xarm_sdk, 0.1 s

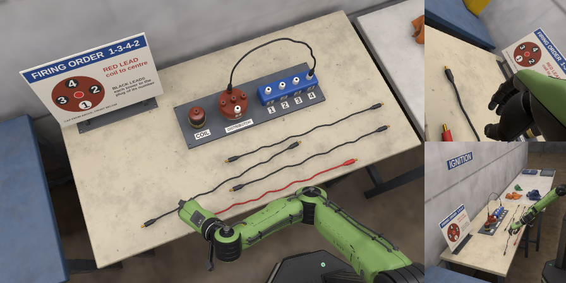R 471 -474 120, -7 -31 -95, 70 -70 18, 23, tips 15 28 125, 24 66 126, 6 66 126, -10 40 66. Base. Camera 444 -316 1242, -7 -31 -95, -97 23 0
arm.set_servo_cartesian([470.7, -473.7, 120.5, 169.5, 15.1, 42.3])
arm.set_gripper_position(204)
arm.move_thumb(14.5, 27.8, 124.5)
arm.move_index(23.5, 65.9, 125.6)
arm.move_middle(5.9, 65.7, 125.5)
arm.move_ring(-9.8, 40.2, 66.1)
base.move(0.0, 0.0, 0.0)

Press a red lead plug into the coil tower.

arm.set_servo_cartesian([458.5, -472.2, 117.1, 170.6, 12.2, 35.1])
arm.set_gripper_position(203)
arm.move_thumb(14.7, 27.9, 124.5)
arm.move_middle(5.5, 66.5, 125.5)
arm.move_ring(-9.8, 40.2, 65.5)
